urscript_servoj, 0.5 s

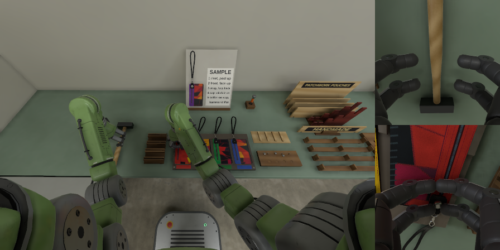R joints -31 13 23 76 121 147 48, 480 42 839, 0 0 -100, -24 97 0, 0, tips 18 -8 130, 18 5 130, -18 11 131, -18 -11 131. L joints 23 -8 57 68 106 162 -9, 459 362 892, -1 1 -100, 4 100 1, 45, tips 18 31 131, 18 -31 131, -18 -30 130, -18 31 130. Torso joints 700. Base. Head 0 54. Camera 105 1 1537, 58 0 -81, 0 -100 0
servoj([-0.5432, 0.2340, 0.3999, 1.3290, 2.1038, 2.5624, 0.8343]) # right
rq_move(255) # right
set_thumb([0.018, -0.008, 0.130]) # right
set_index([0.018, 0.005, 0.130]) # right
set_middle([-0.018, 0.011, 0.131]) # right
set_ring([-0.018, -0.011, 0.131]) # right
servoj([0.4032, -0.1465, 1.0014, 1.1916, 1.8569, 2.8360, -0.1501]) # left
rq_move(163) # left
set_thumb([0.018, 0.031, 0.131]) # left
set_index([0.018, -0.031, 0.131]) # left
set_middle([-0.018, -0.030, 0.130]) # left
set_ring([-0.018, 0.031, 0.130]) # left
set_torso([0.700])
set_base([0.000, 0.000, 0.0000])
set_head([0.0013, 0.9495])

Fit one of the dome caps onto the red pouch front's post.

servoj([-0.5427, 0.2253, 0.4312, 1.3221, 2.0702, 2.6051, 0.7987]) # right
rq_move(254) # right
set_thumb([0.018, -0.007, 0.129]) # right
set_index([0.018, 0.003, 0.129]) # right
set_middle([-0.018, 0.007, 0.129]) # right
set_ring([-0.018, -0.006, 0.129]) # right
servoj([0.4032, -0.1487, 1.0039, 1.1919, 1.8560, 2.8371, -0.1511]) # left
set_thumb([0.018, 0.031, 0.130]) # left
set_index([0.018, -0.032, 0.130]) # left
set_middle([-0.018, -0.031, 0.130]) # left
set_ring([-0.018, 0.032, 0.130]) # left
set_base([0.000, 0.000, 0.0001])
